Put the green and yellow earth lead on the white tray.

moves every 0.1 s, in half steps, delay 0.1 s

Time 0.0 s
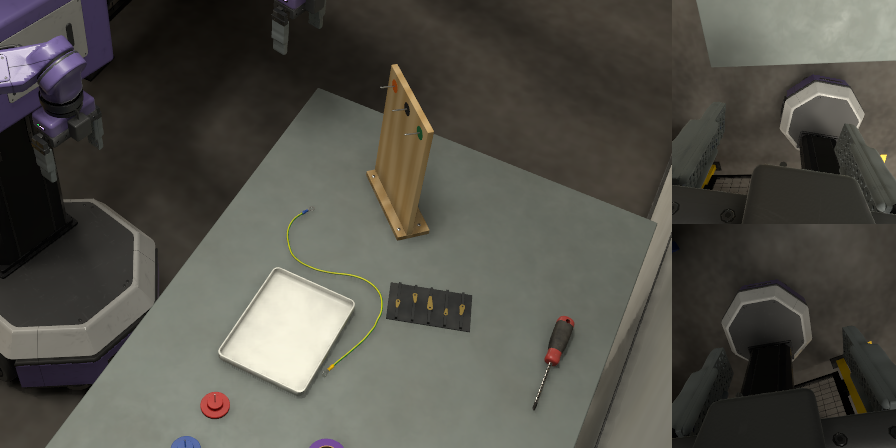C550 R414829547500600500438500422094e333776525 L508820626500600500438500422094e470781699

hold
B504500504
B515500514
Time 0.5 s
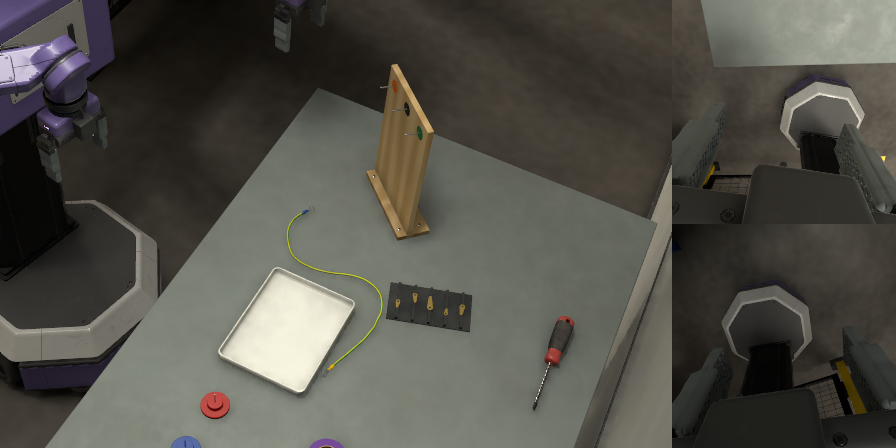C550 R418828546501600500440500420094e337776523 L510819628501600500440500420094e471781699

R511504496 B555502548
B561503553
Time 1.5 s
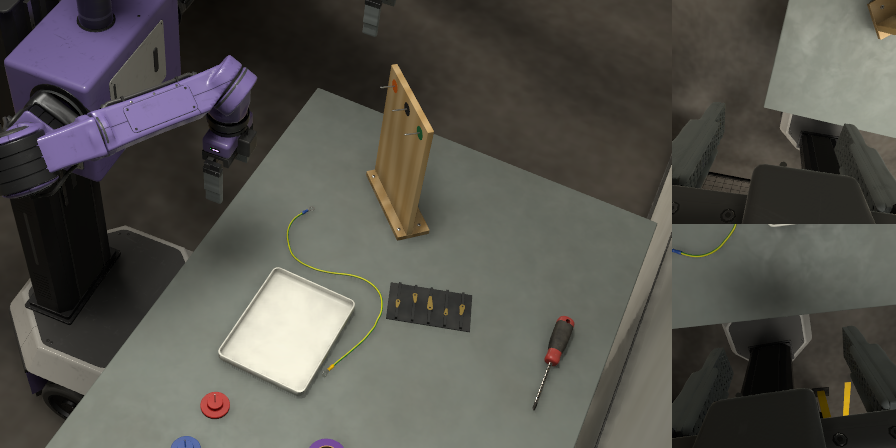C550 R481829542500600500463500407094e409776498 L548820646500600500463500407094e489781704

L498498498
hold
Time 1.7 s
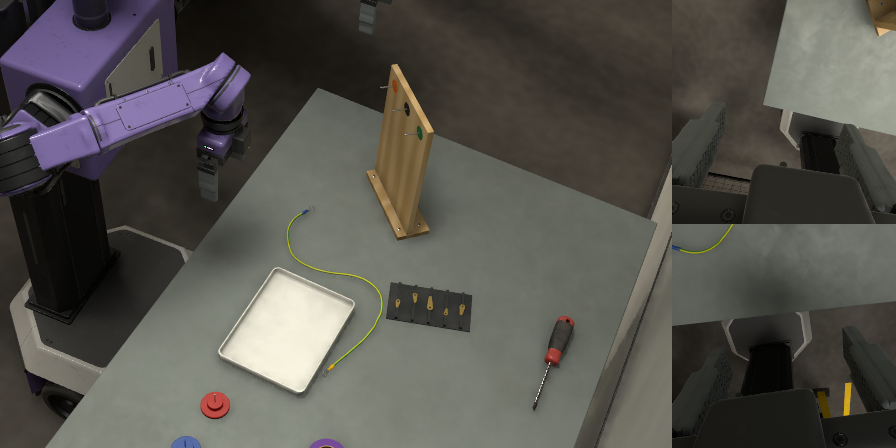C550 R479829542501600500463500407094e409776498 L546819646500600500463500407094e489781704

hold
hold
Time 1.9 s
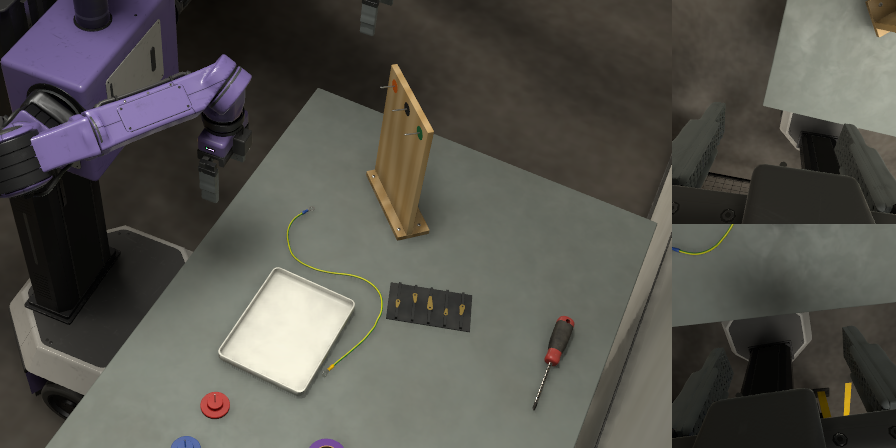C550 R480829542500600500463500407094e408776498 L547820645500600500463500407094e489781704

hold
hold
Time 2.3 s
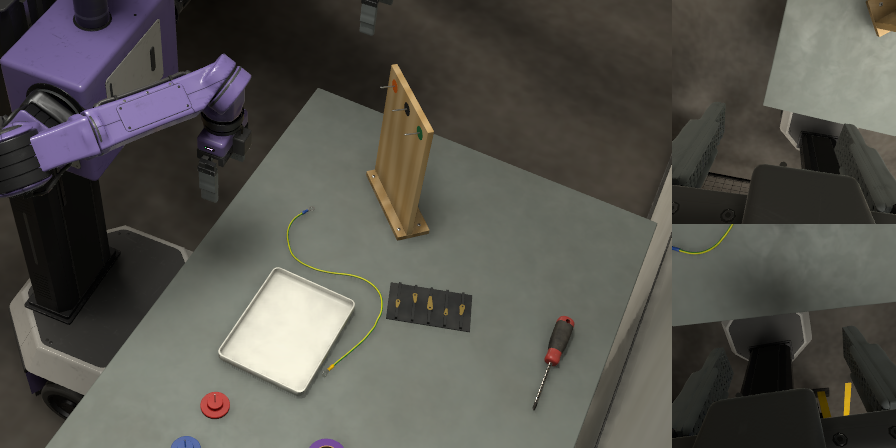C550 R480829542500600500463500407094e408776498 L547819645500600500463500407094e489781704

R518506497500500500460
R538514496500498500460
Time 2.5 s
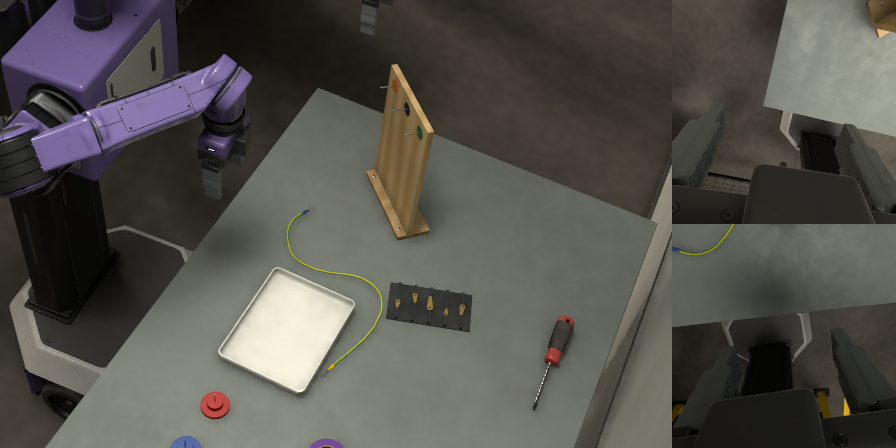C550 R480829542500600500463500407061e408776498 L547820645500600500463500407094e489781704

R565526491500498500481
R587536489e572510516
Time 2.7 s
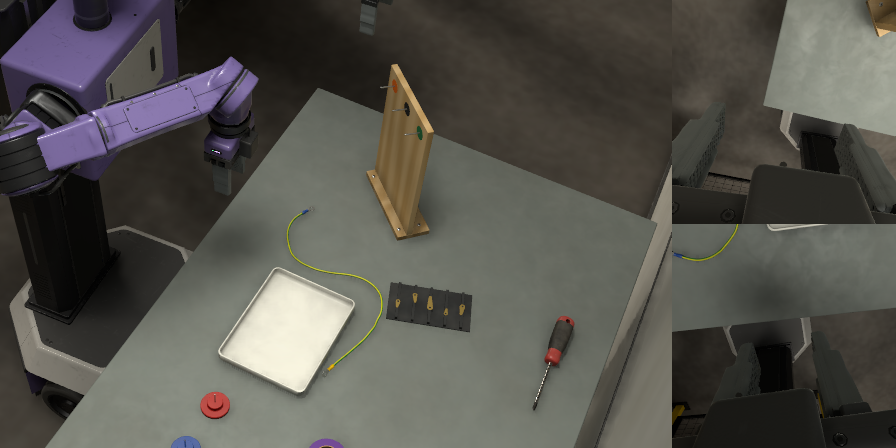C550 R484830541500600500464500407035e411776498 L547819645500600500463500407094e489781704

R601544487e582518518
R607548486500498500500e589524521
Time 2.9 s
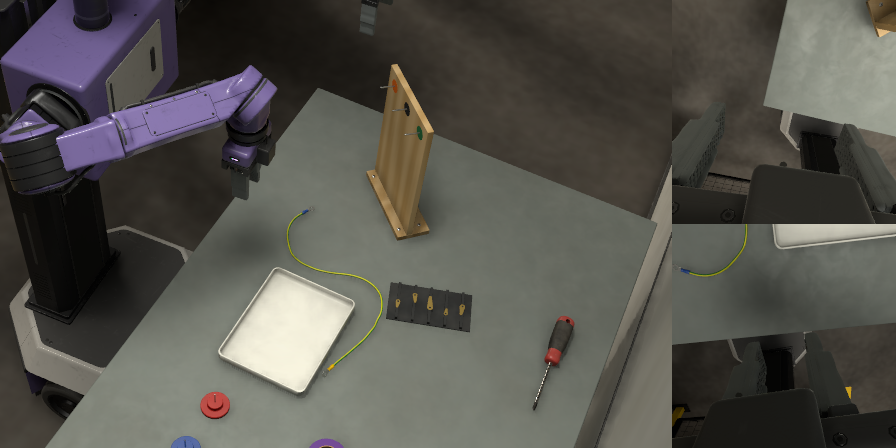C550 R492833540500600500464500407035e416777500 L547819645500600500463500407094e489781704

R607550486e588528525
R607552486500498498500e586534528
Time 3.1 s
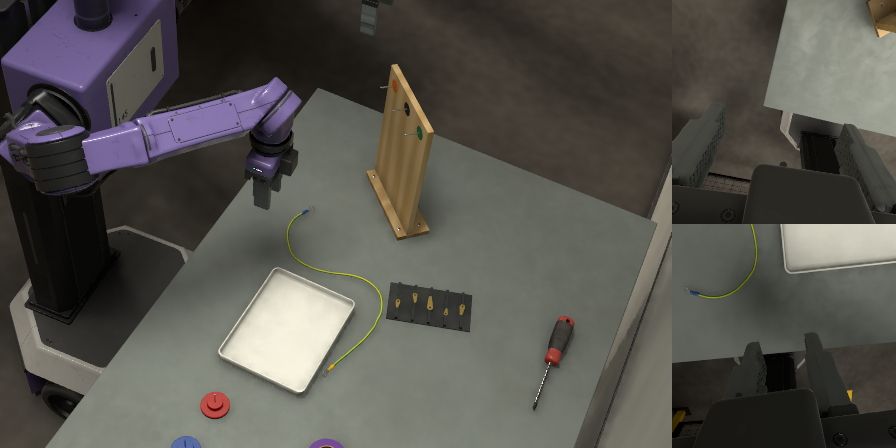C550 R501838539499600500465500406035e424779502 L547820645500600500463500407094e489781704

R607556486e584540530
R605560486500498498500
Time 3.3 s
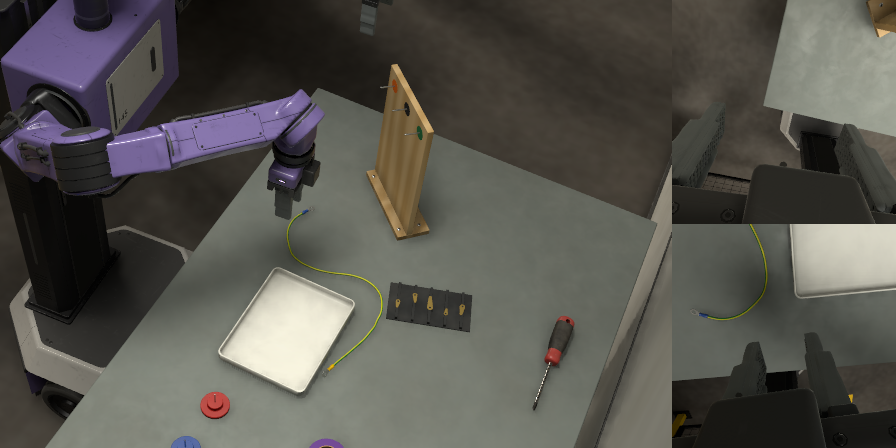C550 R510842538499600500465499406035e432781504 L547820645500600500463500407094e489781704

R603566486
R599570485499496496500
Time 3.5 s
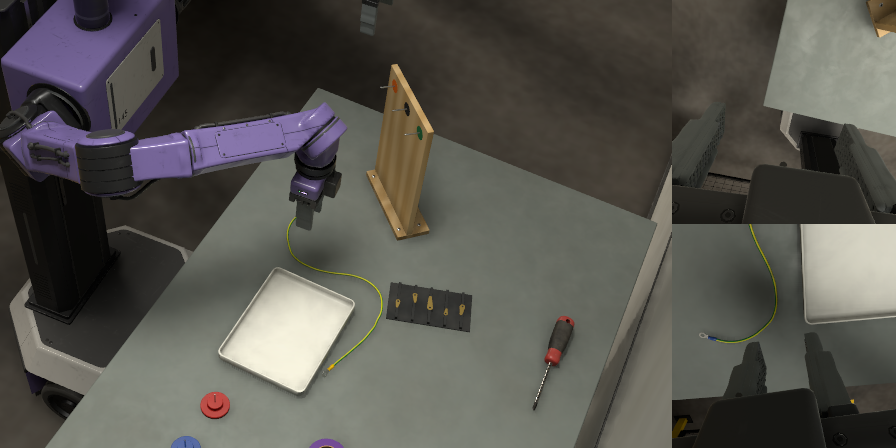C550 R520848537498600500466500406035e440785507 L547819645500600500463500407094e489781704

R591574486
R583576488e566568539
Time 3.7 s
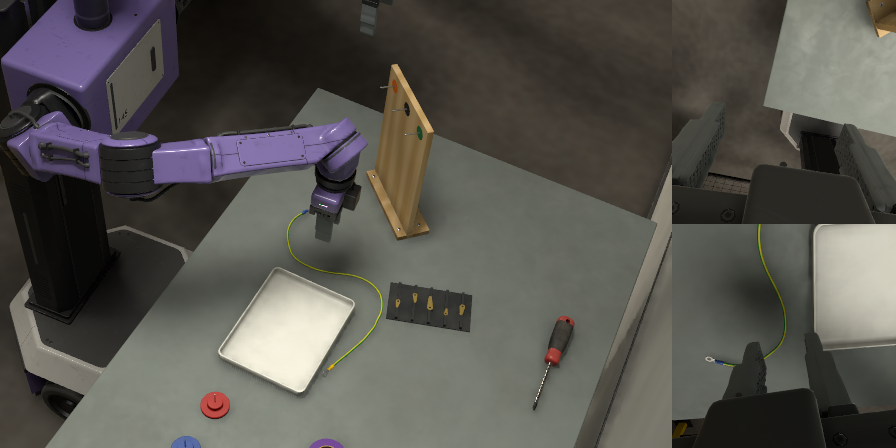C550 R526852536499600500466499406035e447790511 L547820645500600500463500407094e489781704

R567574490500498498500e555568535
R554568493
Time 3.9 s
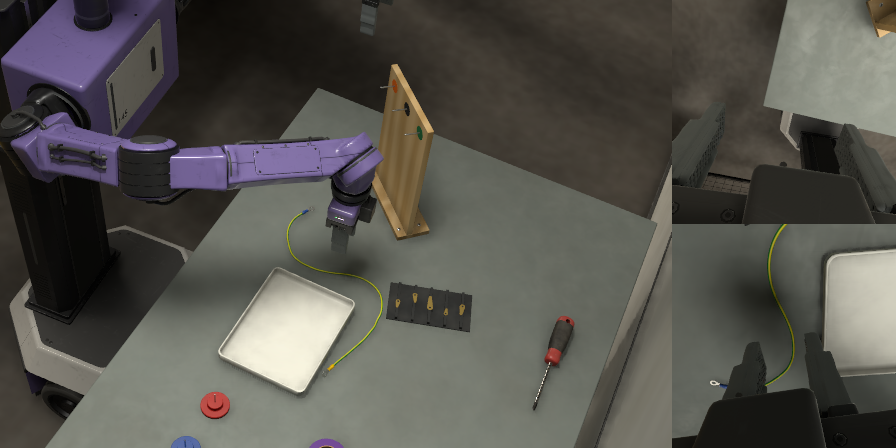C550 R536861534499600500467500406035e453795515 L547820645500600500463500407094e489781704

R535556494
R522542496
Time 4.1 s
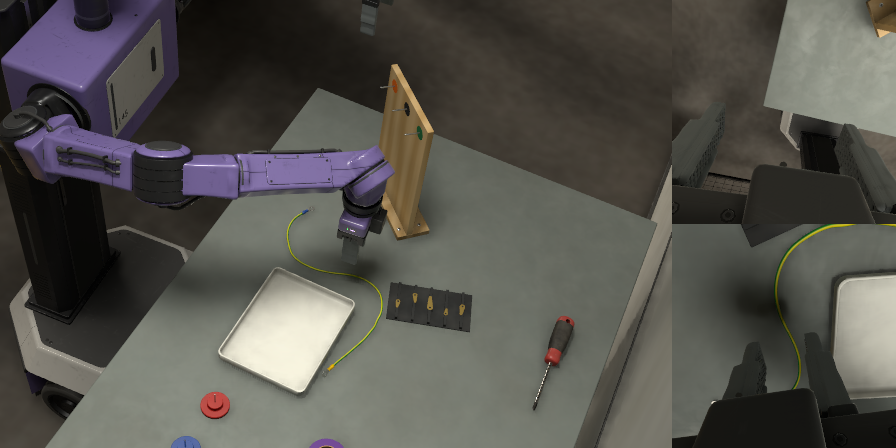C550 R540867534499600500468500405035e458801518 L547820645500600500463500407094e489781704

R510524498
R504512499500498498500
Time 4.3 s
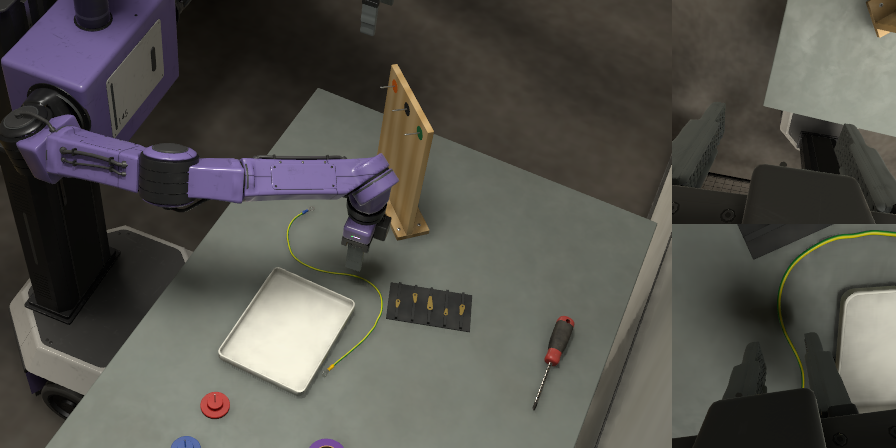C550 R542870534499600500468500405035e460804520 L547820645500600500463500407094e489781704

hold
hold
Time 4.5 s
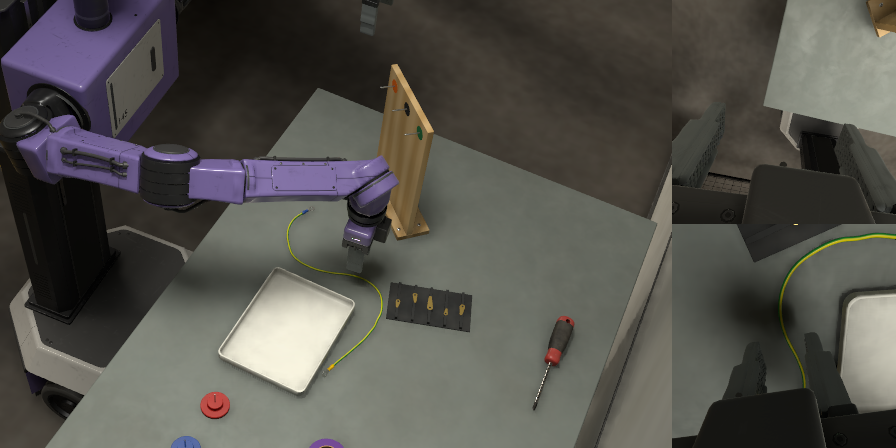C550 R542871534500600500468500405035e460805520 L547820645500600500463500407094e489781704

hold
R502510500
R502524502
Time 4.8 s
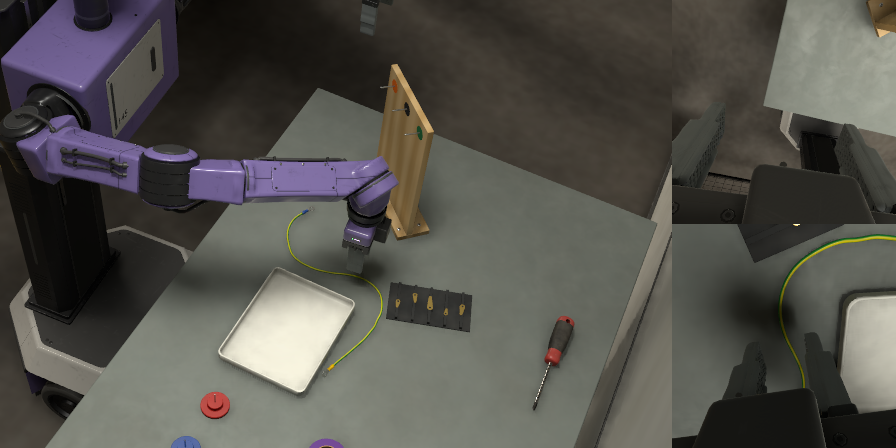C550 R542871534500600500469500405035e460805520 L547820645500600500463500407094e489781704

R502540502
R500546502
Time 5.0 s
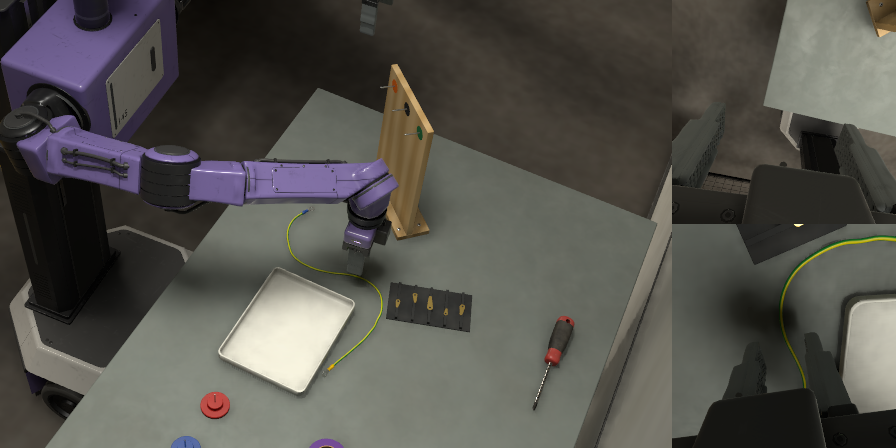C550 R542874534500600500469500405035e460806520 L547819645500600500463500407094e489781704

R500546500
R500542500
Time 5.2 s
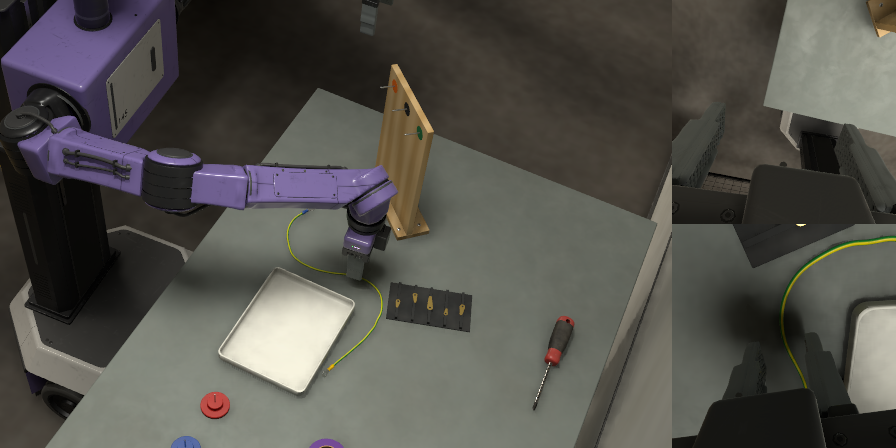C550 R542877534500600500468500405035e461808521 L547820645500600500463500407094e489781704

R500536500
R498530500
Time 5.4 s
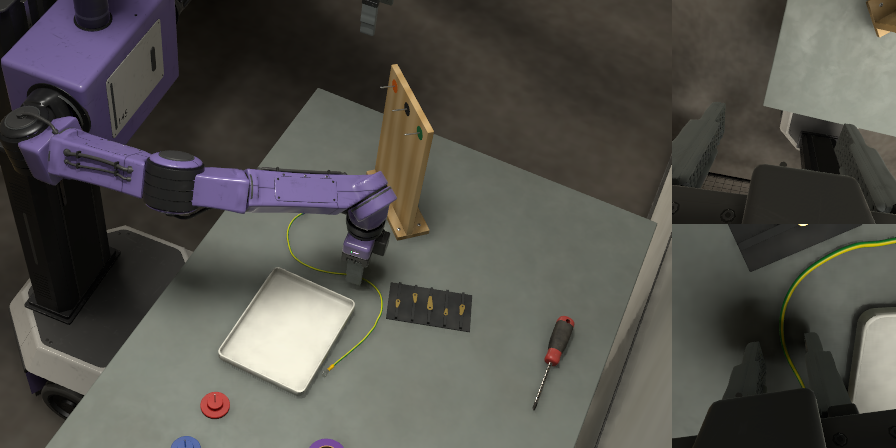C550 R542882534500600500469500405035e461809521 L547820645500600500463500407094e489781704

R500520500
R500514500
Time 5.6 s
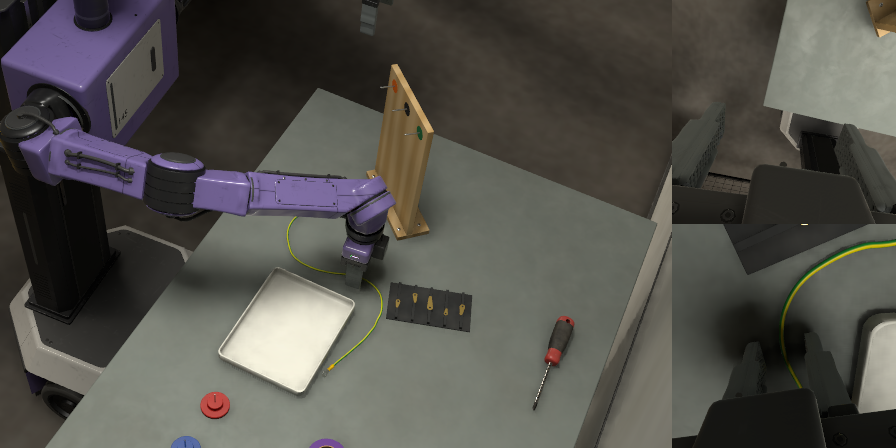C550 R542884534500600500468500405035e462811521 L547820645500600500463500407094e489781704

R500508500
hold
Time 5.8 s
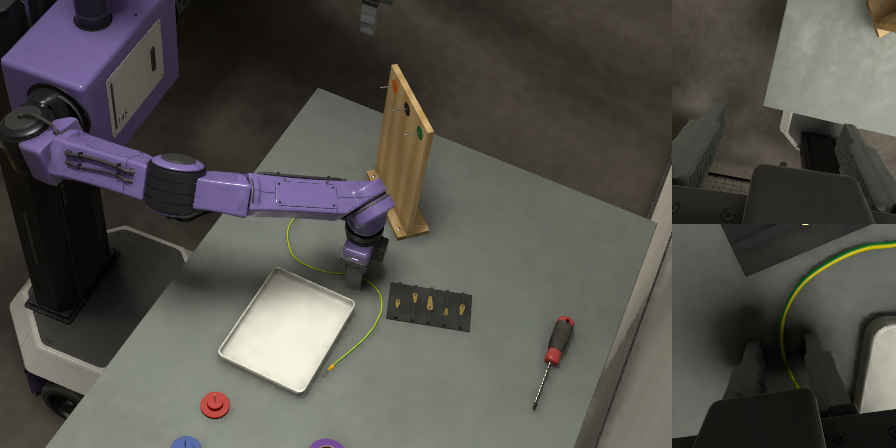C550 R542885534500600500468500405035e462811521 L547819645500600500463500407094e489781704

hold
hold
R500502500500500500465
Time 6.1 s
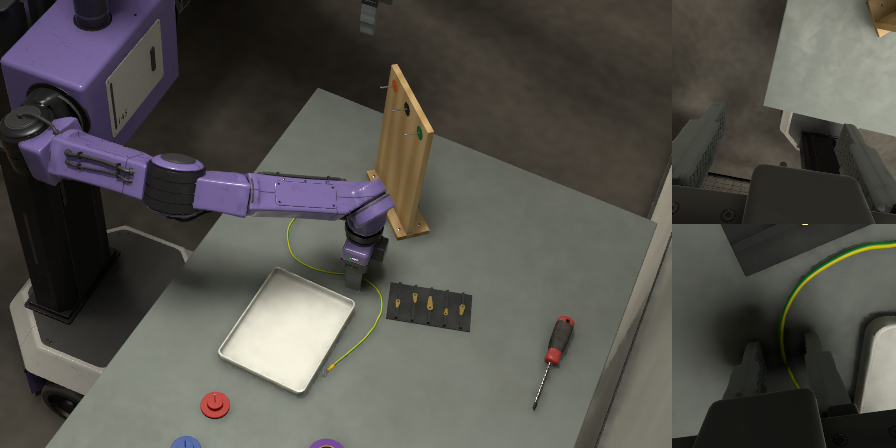C550 R542885534500600500468500405035e462811521 L547819646500600500463500407094e489781704

R500500500
R500498500
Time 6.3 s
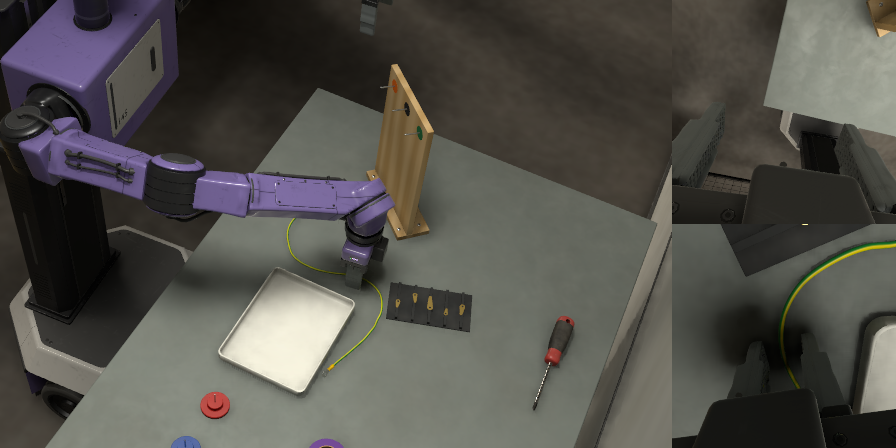C550 R542885534500600500468500405014e462811521 L547820646500600500463500407094e489781704

hold
hold
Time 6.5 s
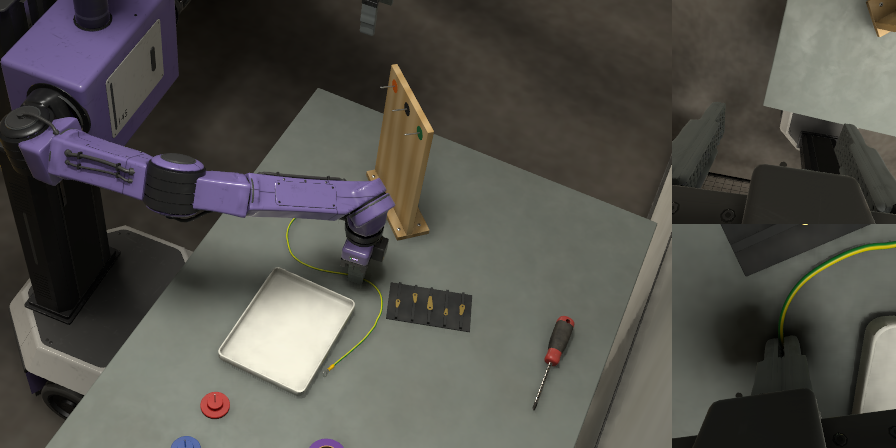C550 R542885534500600500468500405003e462811521 L547820645500600500463500407094e489781704

hold
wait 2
R500478500e497494496
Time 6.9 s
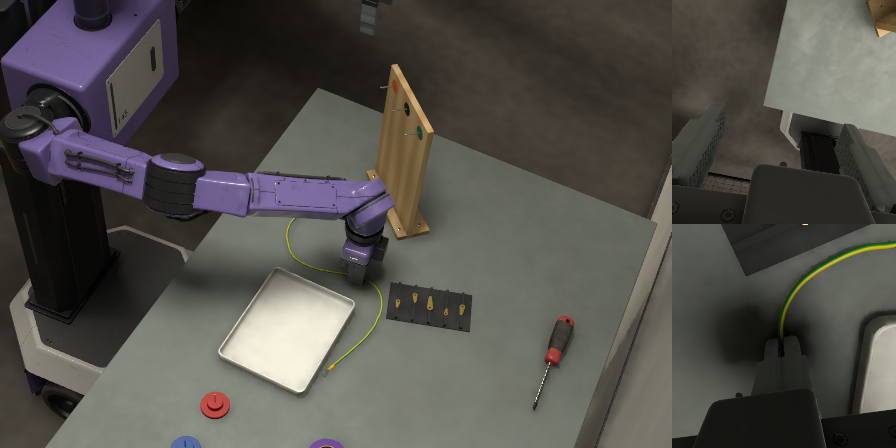C550 R542885534500600500468500405003e462811521 L547819645500600500463500407094e489781704

R498452500e493482493
R498416498e489466494
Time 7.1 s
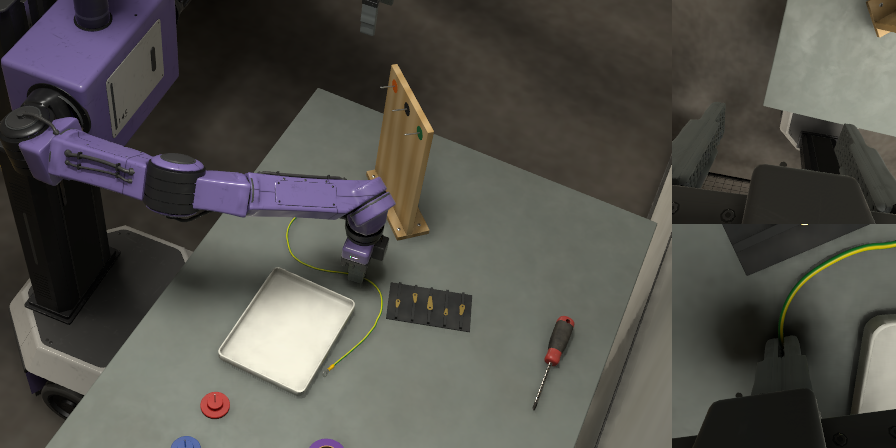C550 R542884534500600500469500405003e462811521 L547820645500600500463500407094e489781704

R495392495500498500500e485454496
R493376493500488500500e484448499
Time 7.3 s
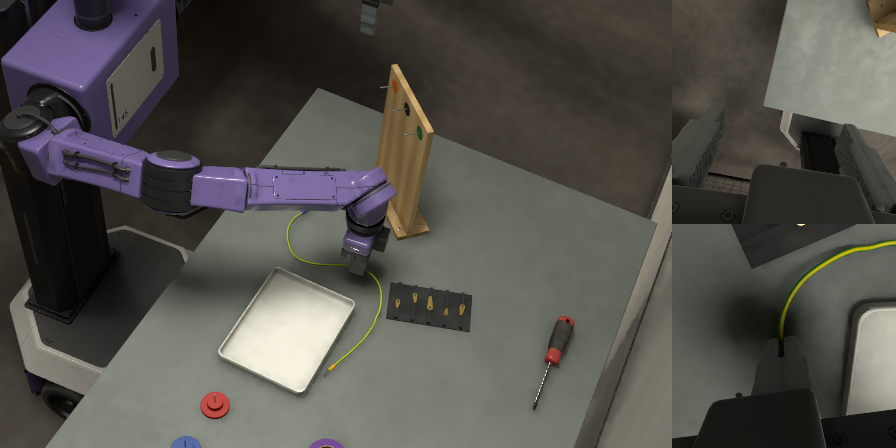C550 R542878534500600500469500405003e461808520 L547820645500600500463500407094e489781704

R490372492500474500500e484448501
R488370488500462500500e484454501
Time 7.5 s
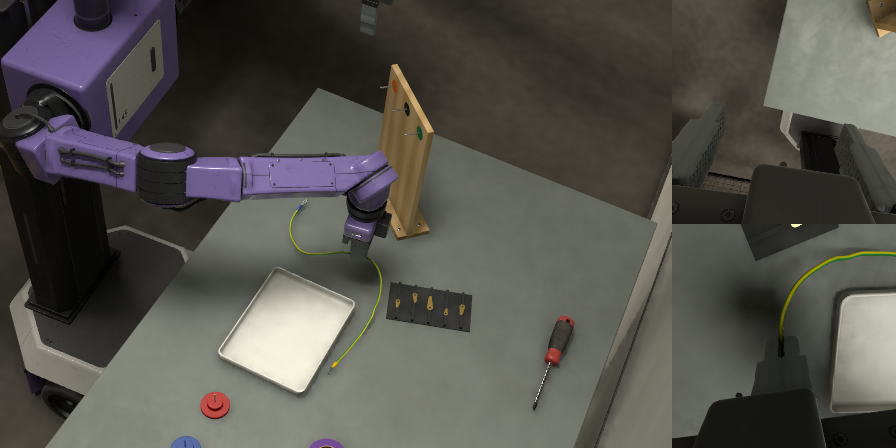C550 R542864533501600500472500404003e459804520 L547820645500600500463500407094e489781704

R485370484500456502500e485458505
R482370481500454502500e487462506
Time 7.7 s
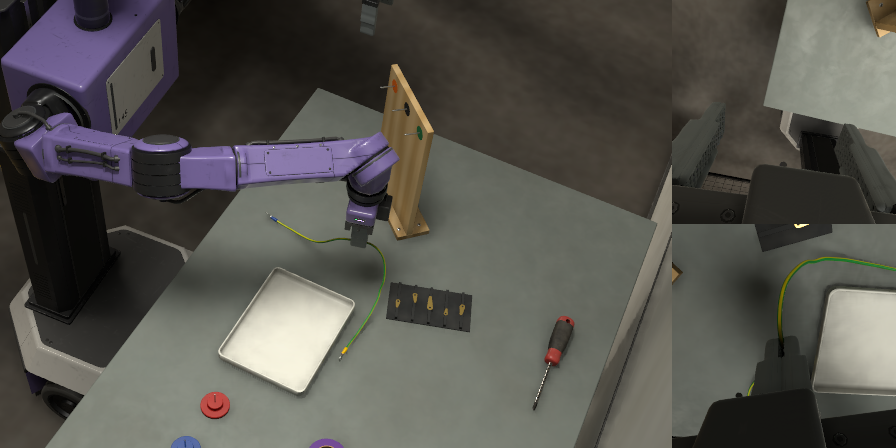C550 R541853532501600500484500401003e457799519 L547820646500600500463500407094e489781704

R478372479500450502500e487462508
R471376473498448500500e484462503
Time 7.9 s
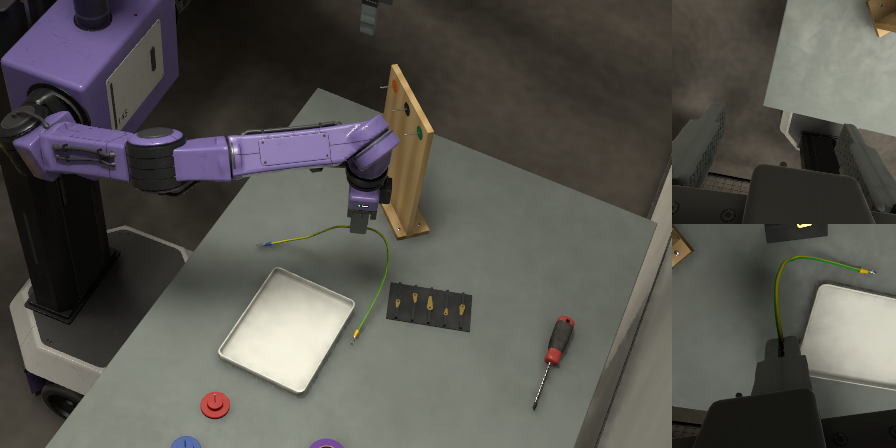C550 R539841530501600500498500400003e456796520 L547819645500600500463500407094e489781704

R463382462498446500500e477464494
R448396448500446500500e465468474
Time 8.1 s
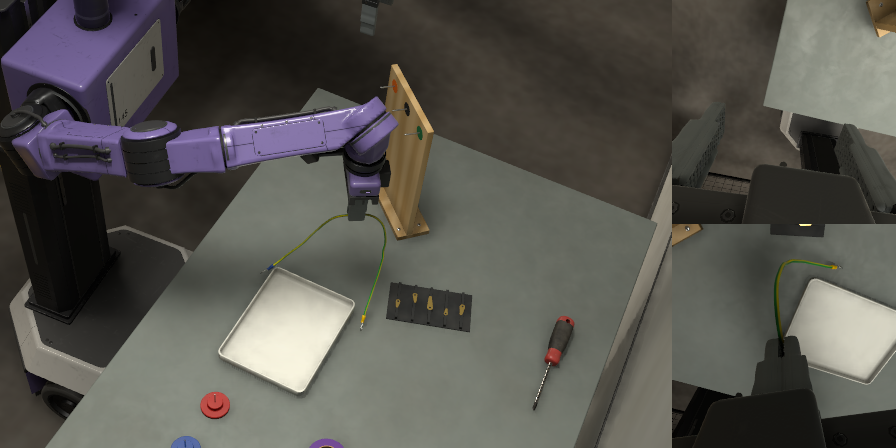C550 R536831528501600500514500401003e455792520 L547820646500600500463500407094e489781704

R436412434500446502500
R424436422500446502500
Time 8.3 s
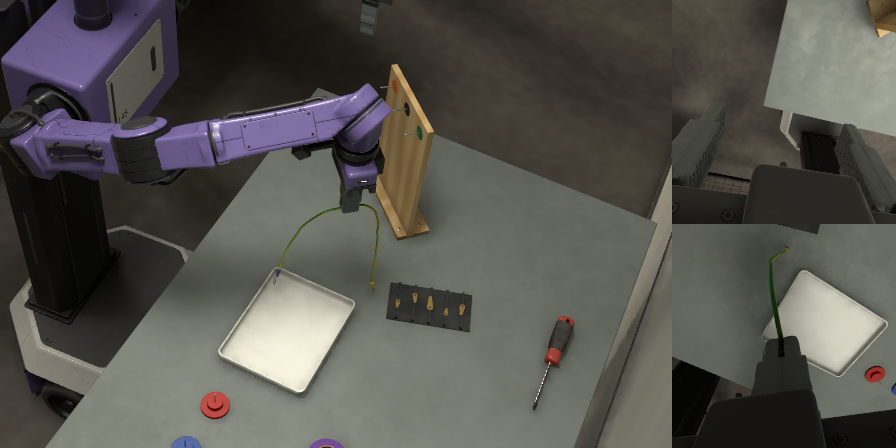C550 R532821523501600500531500405003e452789518 L547820646500600500463500407094e489781704

R419456417500448502500
R423476420500450502500
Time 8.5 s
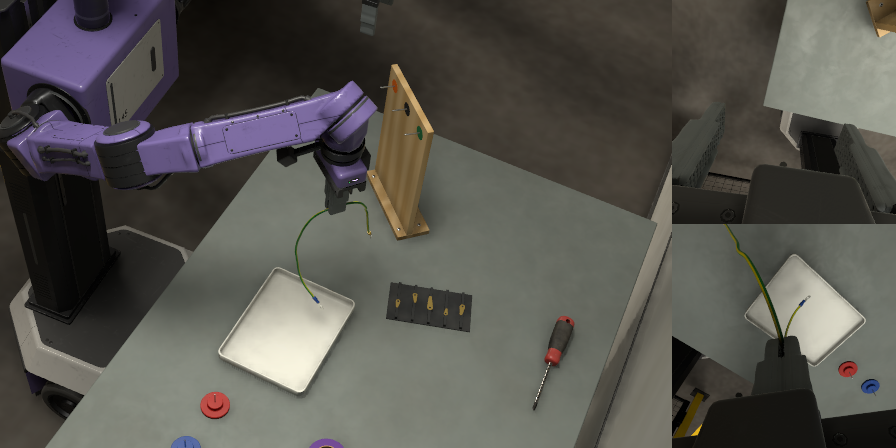C550 R525816516501600500546500411003e447787513 L547820645500600500463500407094e489781704

R431490429500454502500e440512437
R446500444500456502500
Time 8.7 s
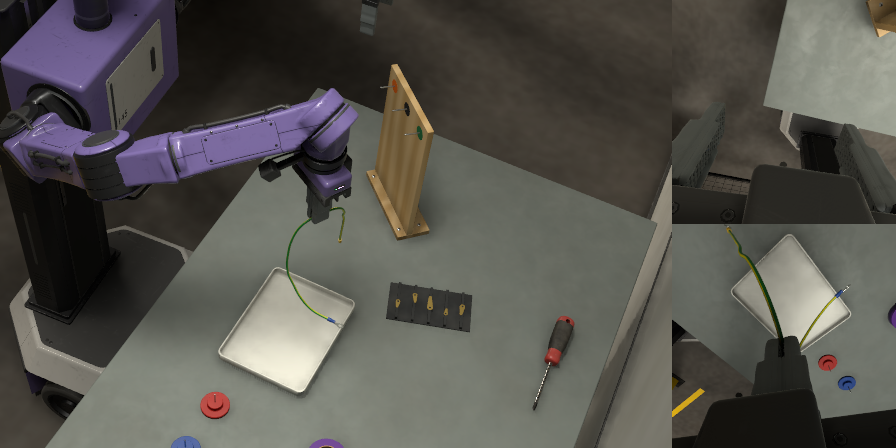C550 R519814509501600500559500419003e440786507 L547819645500600500463500407094e489781704

R460504458498462500500
R478504475498474500500
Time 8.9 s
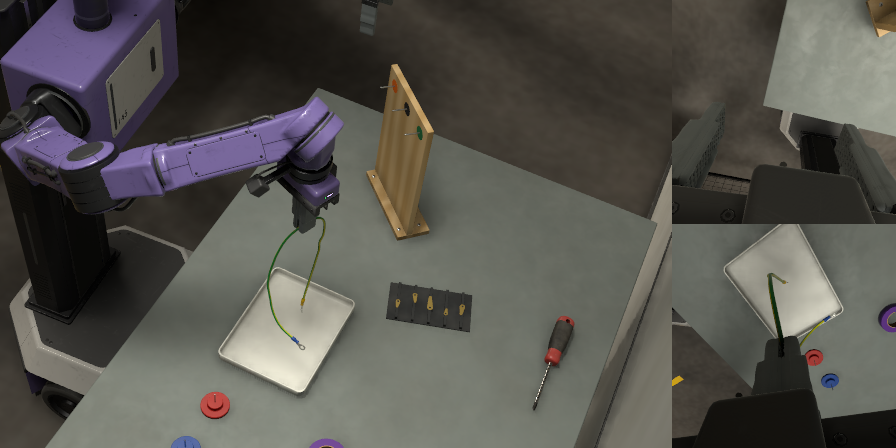C550 R514813504501600500569500427003e436788502 L547819645500600500463500407094e489781704

hold
hold
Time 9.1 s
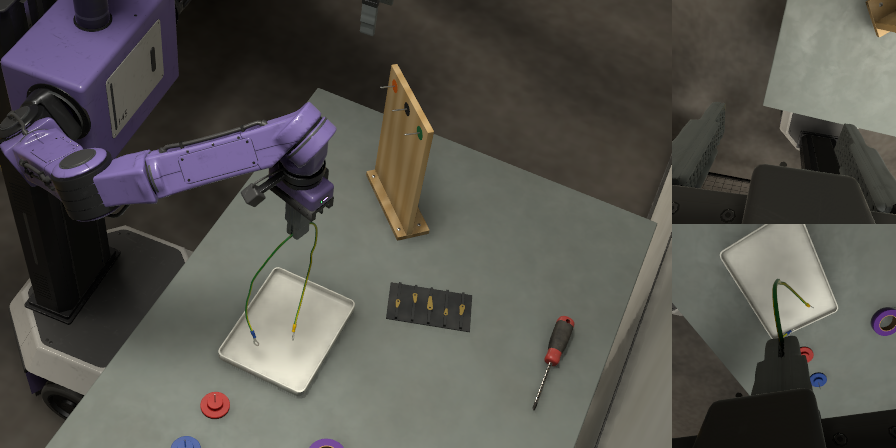C550 R512814502501600499574499433003e433789499 L547819645500600500463500407094e489781704

hold
hold
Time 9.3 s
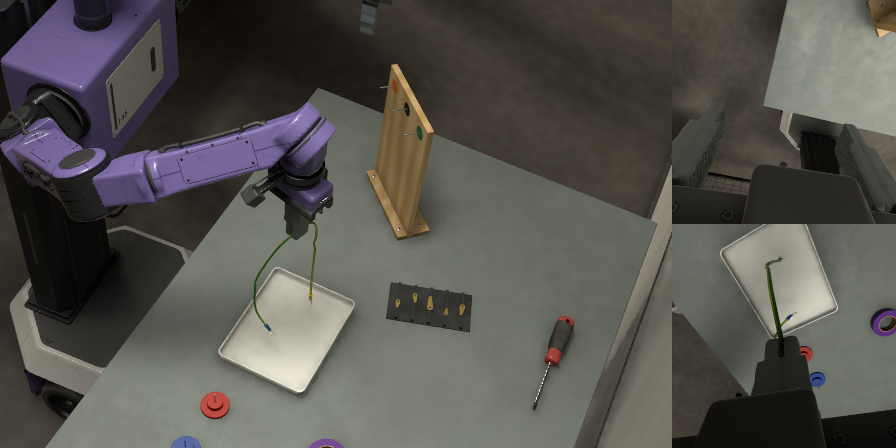C550 R512814502501600499575499433003e433789499 L547820645500600500463500407094e489781704

hold
hold
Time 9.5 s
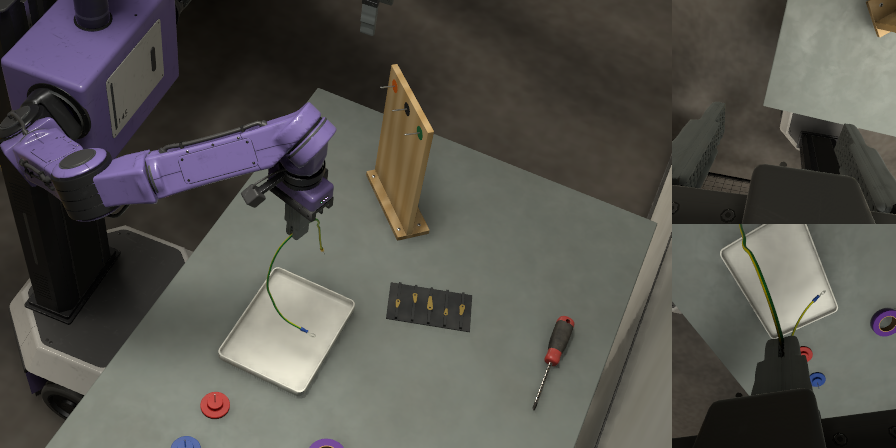C550 R512814502500600499575499433003e433789499 L547820645500600500463500407094e489781704

hold
hold
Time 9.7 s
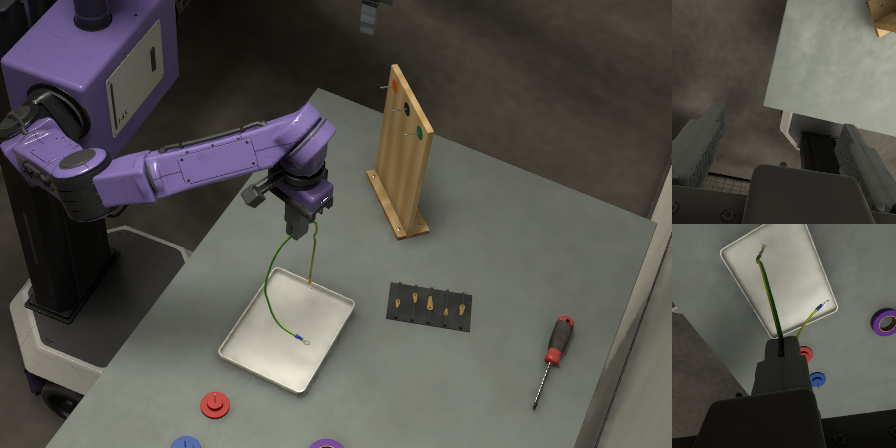C550 R512814502501600499575499433003e433789499 L547819645500600500463500407094e489781704

hold
hold
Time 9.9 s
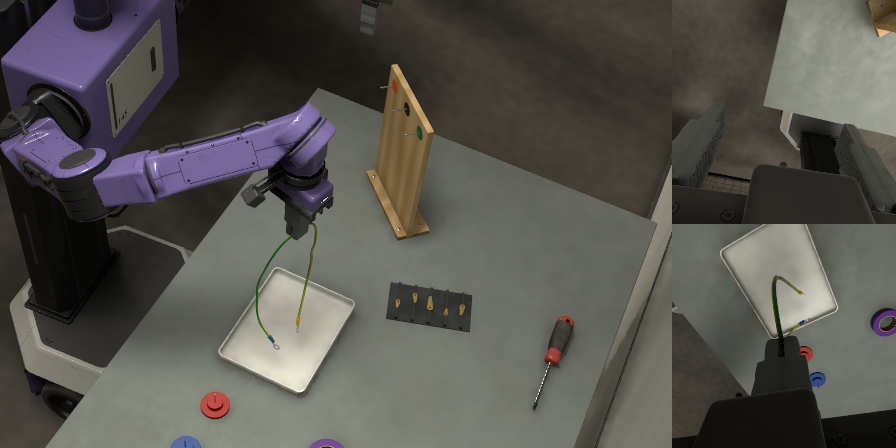C550 R512814502500600499575499433003e433789499 L547820645500600500463500407094e489781704

hold
hold
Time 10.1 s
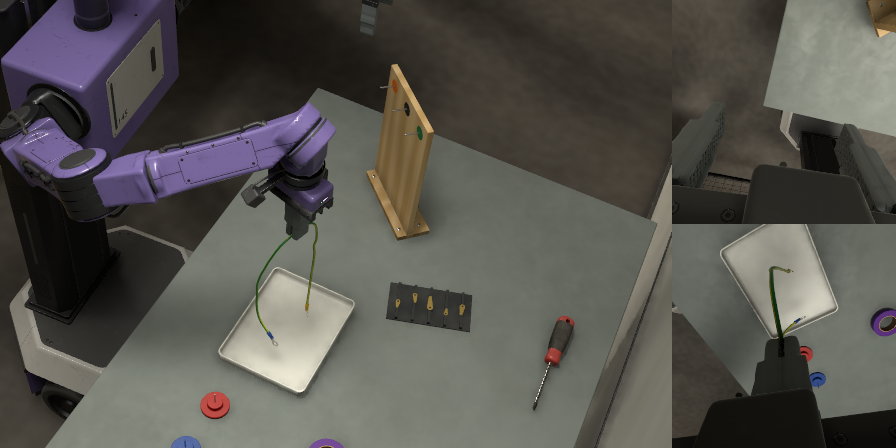C550 R512814502500600499575499433003e433789499 L547820645500600500463500407094e489781704

hold
hold
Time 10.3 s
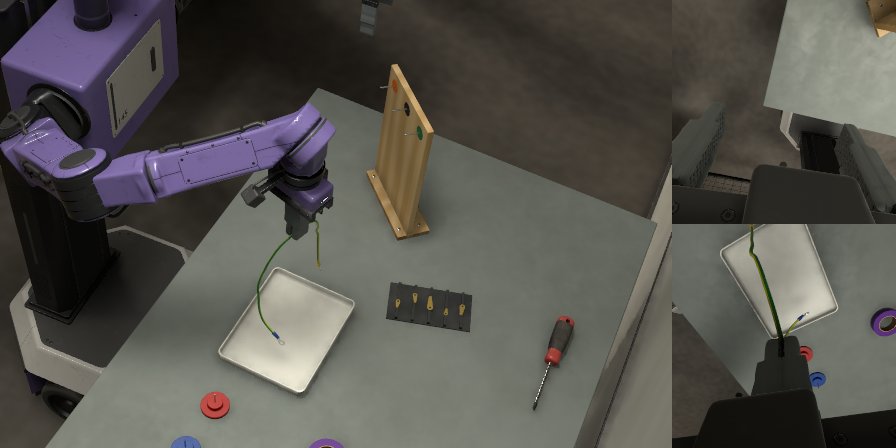C550 R512814502500600499575499433003e433789499 L547820645500600500463500407094e489781704

hold
hold
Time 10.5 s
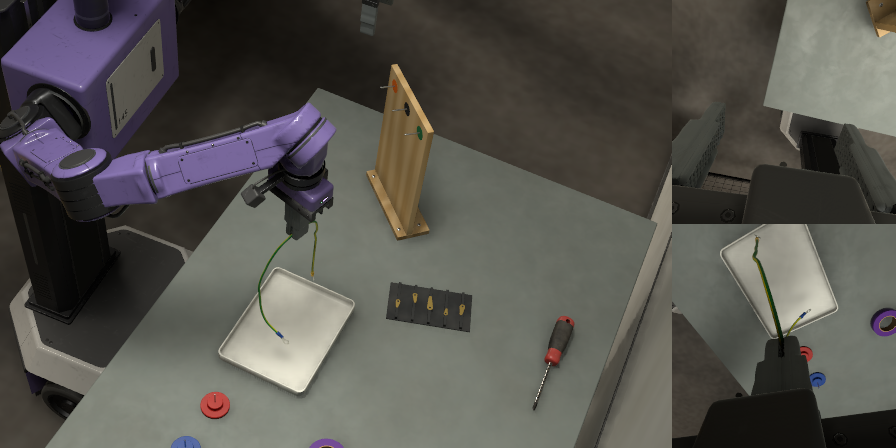C550 R512814502500600499575499433003e433789499 L547820645500600500463500407094e489781704

hold
hold
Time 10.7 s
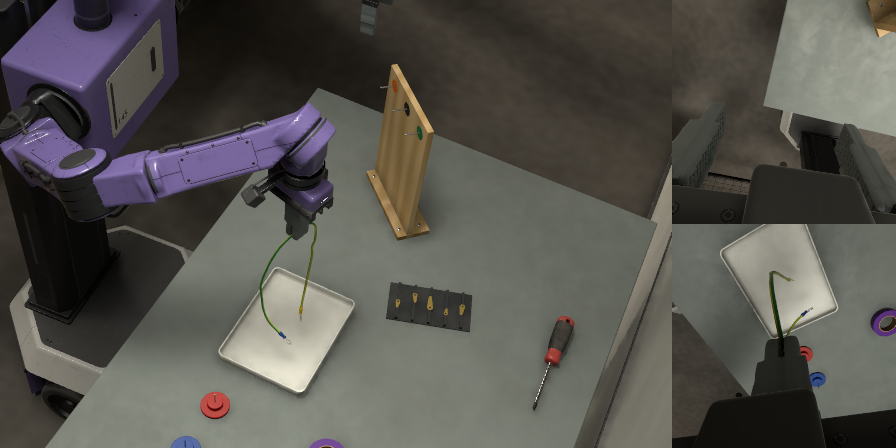C550 R512814502500600499575499433003e433789499 L547820645500600500463500407094e489781704

hold
hold
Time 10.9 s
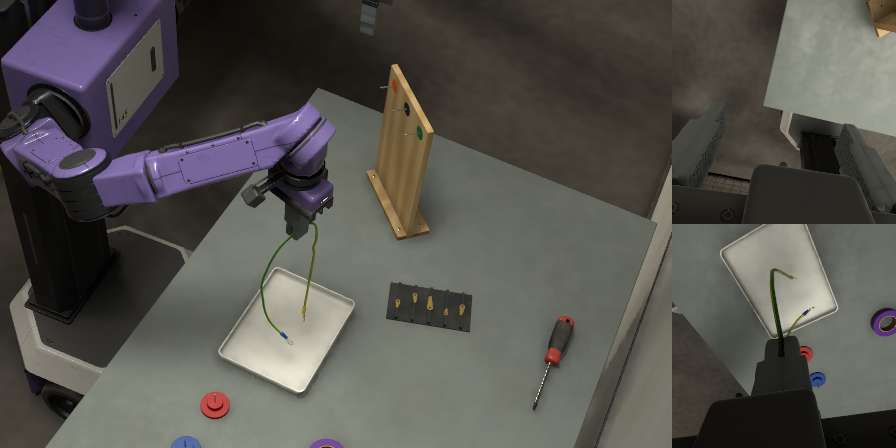C550 R512814502500600499575499433003e433789499 L547820645500600500463500407094e489781704

hold
hold
